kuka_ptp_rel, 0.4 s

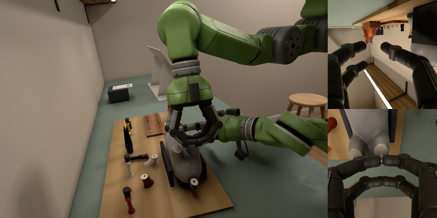R joints -8 9 66 36 145 135 -29, 583 -65 119, 5 26 -96, -99 15 -1, 0, tips 17 -8 130, 18 7 130, -18 5 129, -18 -5 129. L joints -30 4 3 93 74 -50 -143, 494 -216 80, 37 -90 -22, 93 36 7, 21, tips 18 4 145, 18 -33 147, -18 -33 146, -18 106 126. Torso joints 689. Base. Camera 733 260 359, -24 -89 -38, -94 31 -12

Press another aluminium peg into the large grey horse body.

R: PTP_REL {A1 -0.08, A2 -0.20, A3 -1.16, A4 0.61, A5 0.82, A6 -1.28, A7 0.76}
L: GRIP(21.7)
